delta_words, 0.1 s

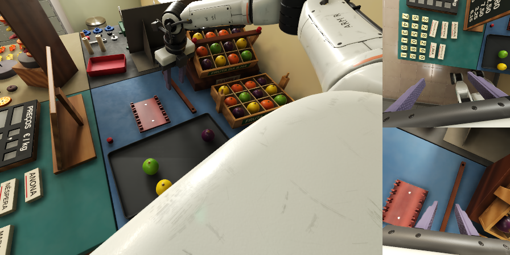R -65 446 574, -9 98 20, 78 -6 62, 51. L -381 235 -23, 0 100 0, 74 0 67, 128. Base. Head -42 52. Camera 515, 0 79 62, 100 0 0

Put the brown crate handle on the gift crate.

R left 4 down 12 away 35 tipnear 1 cw 8 tipright 1 L right 0 tipaway 0 E501500
